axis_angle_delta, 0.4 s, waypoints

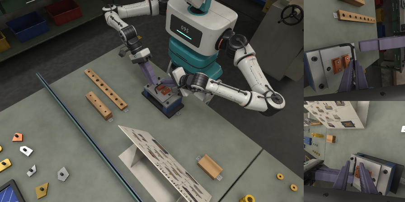R 406 51 191, 2 67 -74, 0 -74 -67, 26. L 354 77 171, 0 -74 -67, 0 -67 74, 6. Base. Camera 869 542 983, -39 -42 -82, -74 67 1

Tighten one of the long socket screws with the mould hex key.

right position: -0.1 0.5 -0.8; rotation: -0.96 0.15 0.22 0.6
left position: 0.0 0.0 0.0; rotation: 0.95 0.09 0.31 0.1; gripper: 0.0
base: 0.0 0.0 0.0
